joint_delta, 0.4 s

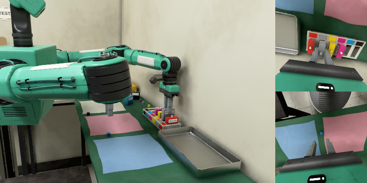R joints 100 36 -90 130 100 -89 81, 400 -100 111, 0 0 -100, -23 97 0, 34. L joints 96 11 -95 71 97 -88 73, 672 -10 86, -1 -2 -100, -23 97 -1, 21. Torso joints 504. Base. Camera 409 -997 428, 12 96 -25, 99 -11 2

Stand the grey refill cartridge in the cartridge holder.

R500500500500499500500500 L501500492503503508501496 B500500500
